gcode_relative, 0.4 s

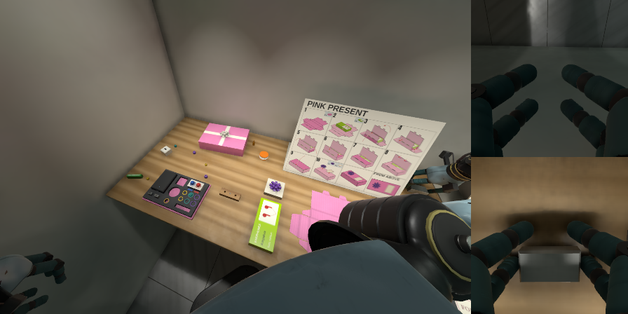R 62 -832 21, 19 -22 -96, -75 -67 0, 28, tips 19 -21 131, 19 23 131, -19 37 131, -19 -37 131. L 337 329 109, 0 0 -100, -65 76 0, 20, tips 19 18 130, 19 -19 131, -19 -19 131, -19 19 131. Base. Head -29 49. Camera 119 -39 562, 58 -32 -75, -48 -88 0

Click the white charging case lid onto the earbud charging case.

T1 G91 G1 X0.0 Y0.0 Z0.0 A0.0 B0.0 C0.0 S13.1
T1 M100 (thumb) 0.0 6.2 0.0
T1 M100 (index) 0.0 -5.0 0.0
T2 G91 G1 X0.0 Y0.0 Z0.0 A0.0 B0.0 C0.0 S20.5
